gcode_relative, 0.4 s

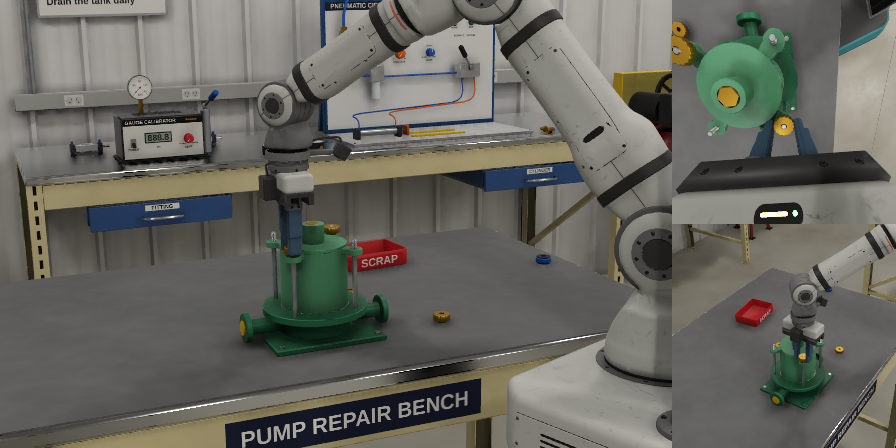R 598 191 172, 0 -1 -100, -93 36 -1, 29. Camera -557 1069 544, 74 -63 -23, -65 -76 -2

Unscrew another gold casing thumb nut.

G91 G1 X-0.1 Y0.2 Z1.2 A0.1 B0.1 C50.0 S18.1
